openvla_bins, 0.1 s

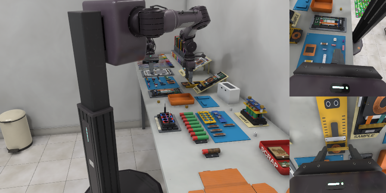R 284 -117 1506, 4 92 39, 11 39 -92, 71. L 48 -167 1565, 9 93 -34, -99 7 -8, 0. Base. Camera 1391, -3 -92 -39

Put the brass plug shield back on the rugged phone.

110 131 122 128 128 128 141 128 128 128 128 128 128 0 128 128 128
